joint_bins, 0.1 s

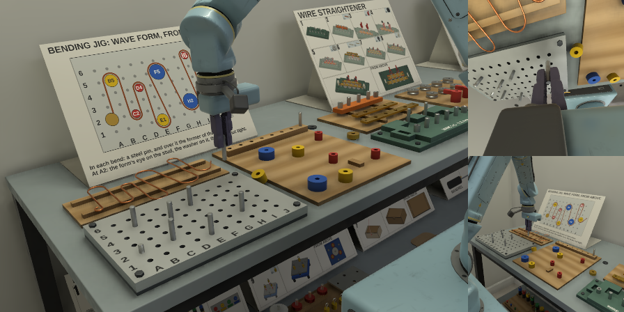R joints -2 29 28 109 -33 55 25, 489 186 101, 0 -1 -100, 2 -100 1, 7. Torso joints 458. Camera -156 589 368, 78 -51 -37, -57 -82 -6

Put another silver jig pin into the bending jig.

124 130 127 130 127 123 135 0 128
